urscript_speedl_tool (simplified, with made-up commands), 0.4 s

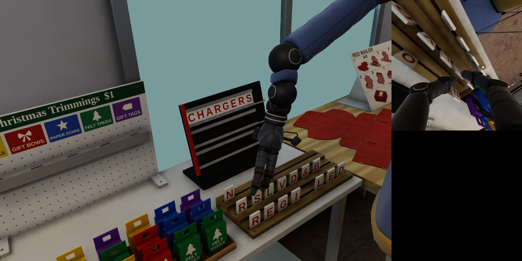R 138 544 755, -28 94 -19, -12 -23 -96, 30, tips 0 -12 176, 15 19 178, -15 62 178. Camera 627, -4 43 90, 100 9 0

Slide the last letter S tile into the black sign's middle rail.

speedl(in_tool([0.012, -0.011, 0.042, 0.02, -0.01, -0.01]), a=5)
rq_move(206)
set_thumb([0.000, 0.000, 0.000])
set_index([0.000, 0.000, 0.000])
set_middle([0.000, 0.000, 0.000])
